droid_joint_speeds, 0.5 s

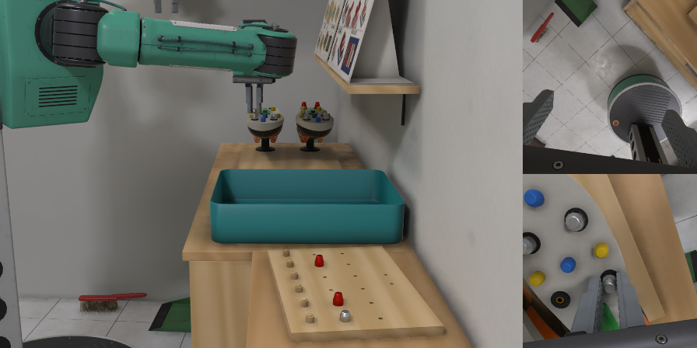R joints 83 19 -82 86 -97 95 -155, 622 -29 165, 0 0 -100, -67 75 0, 15. L joints 143 53 -125 93 120 -98 33, 551 373 437, 0 0 -100, 0 -100 0, 110. Torso joints 605. Base. Camera -349 -1546 431, 53 81 -24, 84 -55 0

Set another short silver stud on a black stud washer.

[-0.03, 0.00, 0.05, -0.01, -0.02, 0.03, 1.31, 1.00, 0.00, 0.00, 0.00, 0.00, 0.00, 0.00, 0.00, 0.00, 0.000, 0.000, 0.000, 0.000]
